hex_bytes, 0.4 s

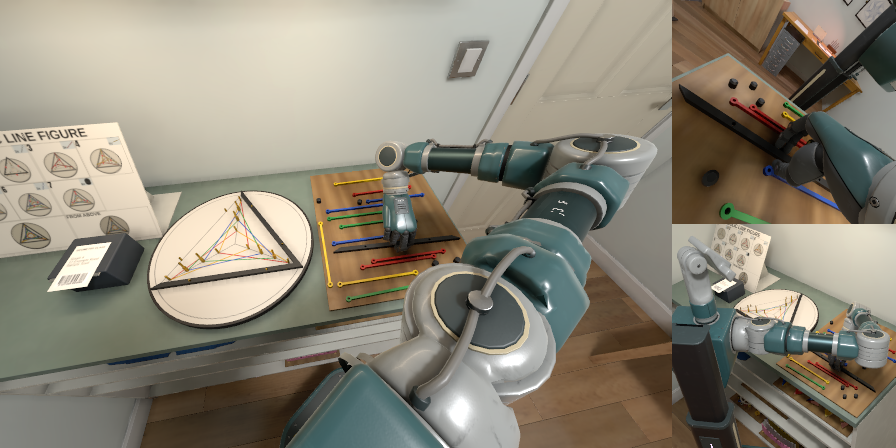R 168 504 344, 1 100 -6, 13 -6 -99, 17, tips 16 31 124, 24 63 125, 6 63 125, -10 40 66, -21 39 59. Base. Head -45 51. Camera 527, 0 78 63, 100 0 0

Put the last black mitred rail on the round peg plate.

801801806800800800E677F78307FD8007CA7FF8017BC804800800800800800800800800800800800
